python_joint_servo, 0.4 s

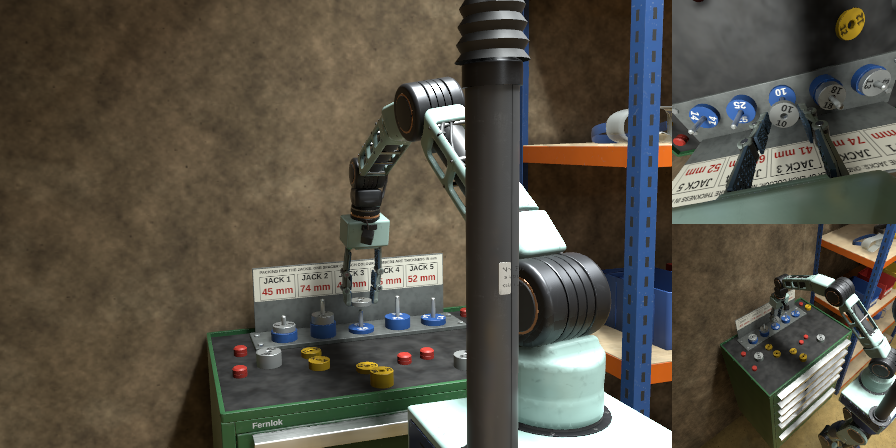R joints -12 42 -12 74 10 54 -4, 680 60 96, 20 2 -98, -5 100 1, 49. Torso joints 422. Base. Camera -647 432 440, 96 -23 -13, -24 -97 -3
arm.servo_j([-0.216, 0.726, -0.205, 1.283, 0.174, 0.941, -0.064])
arm.gripper.move(0.049)
torso.move(0.422)
base.move(0.000, 0.000, 0.000)

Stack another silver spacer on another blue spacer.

arm.servo_j([-0.236, 0.737, -0.235, 1.294, 0.201, 0.925, -0.081])
arm.gripper.move(0.038)
torso.move(0.421)
